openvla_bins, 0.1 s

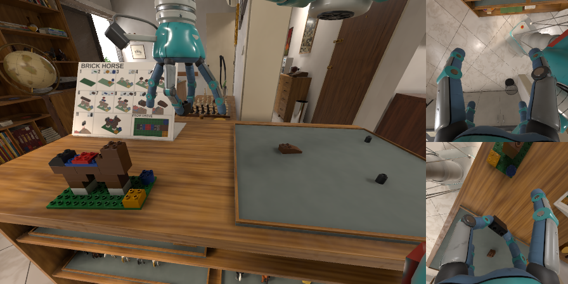R -56 -70 296, -1 89 46, 27 -44 85, 25, tips 0 -17 122, 75 0 122, 0 21 123, -75 0 122. L -399 -147 -181, 0 89 46, 82 -27 51, 126, tips 0 73 123, 73 0 123, 0 -73 123, -73 0 123. Base. Head -35 28. Camera 1094, 0 -89 -46

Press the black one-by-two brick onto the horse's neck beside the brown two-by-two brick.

109 129 124 127 121 125 20 128 128 128 128 128 128 128 128 128 128 128 128 128 128 128 128 128 128 255 128 128 128 128 128 128 128 128 128 128 128 128 128 128 128 128 128
